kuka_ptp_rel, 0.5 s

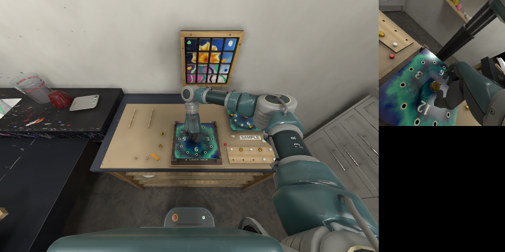R joints 78 18 -98 72 110 -99 -131, 473 -34 887, 0 0 -100, -100 -8 0, 19, tips 16 23 106, 17 71 107, 6 44 74, -10 40 66, -21 39 60. Torso joints 741. Base. Head 0 54. Camera 127 -2 1453, 59 0 -81, 0 -100 0

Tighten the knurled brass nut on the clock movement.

PTP_REL {A1 -1.84, A2 -0.94, A3 -1.59, A4 -2.20, A5 -1.17, A6 2.23, A7 -1.86}
GRIP(17.7)
SET_thumb({thumb_x 1.0, thumb_y -1.2, thumb_z 1.3})
SET_index({index_x 0.2, index_y 0.1, index_z 1.0})
SET_ring({ring_x 0.1, ring_y 0.2, ring_z 1.1})
SET_little({little_x -0.5, little_y 0.9, little_z 0.1})
SET_torso({t1 1.6})
